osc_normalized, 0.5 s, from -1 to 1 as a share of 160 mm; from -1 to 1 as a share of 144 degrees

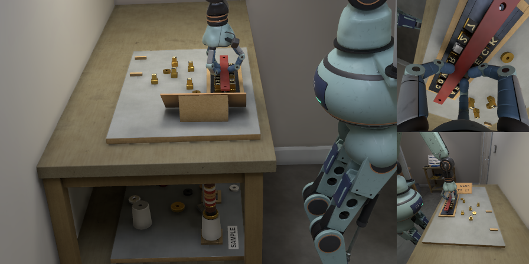R 380 -7 58, -5 0 -100, 100 0 -5, 24, tips 0 -25 133, 13 11 130, -14 11 130. Base. Camera 390 1538 722, 4 -87 -49, -100 -2 -4

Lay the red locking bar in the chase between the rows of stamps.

[0.000, 0.000, -0.025, 0.000, 0.000, 0.000, 0.86, 0.000, 0.000, 0.000, 0.000, 0.000, 0.000, 0.000, 0.000, 0.000, 0.000, 0.000, 0.000]
